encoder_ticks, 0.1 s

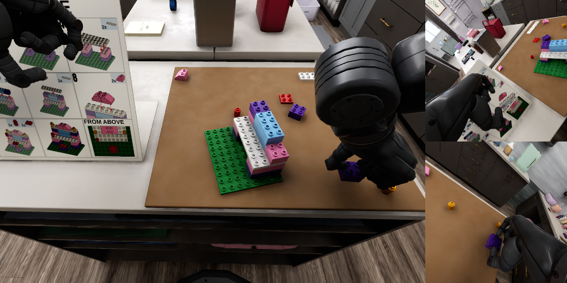R joints 147 35 -127 129 -70 101 -9, 358 -241 55, 0 0 -100, -6 -100 0, 15, tips 18 25 107, 18 67 108, 6 44 64, -10 41 57, -21 40 52. L joints 131 64 -75 121 100 -90 42, 409 221 222, 0 0 -100, -94 34 0, 21, tips 16 -22 107, 17 -72 108, 7 -44 74, -10 -41 66, -21 -39 59. Torso joints 166. Base. Head 2 42. Camera 169 2 386, 60 3 -80, 3 -100 -1
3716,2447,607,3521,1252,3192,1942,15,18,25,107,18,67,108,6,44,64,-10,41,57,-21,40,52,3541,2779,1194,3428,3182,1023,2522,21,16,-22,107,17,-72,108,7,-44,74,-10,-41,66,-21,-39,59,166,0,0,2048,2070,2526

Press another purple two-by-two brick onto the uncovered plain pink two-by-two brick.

3731,2357,677,3475,1306,3197,1899,0,18,37,102,20,56,103,6,45,63,-10,41,57,-21,41,51,3540,2779,1193,3429,3182,1024,2522,21,17,-22,107,17,-72,108,7,-44,74,-10,-41,66,-21,-39,59,166,0,0,2048,2071,2526
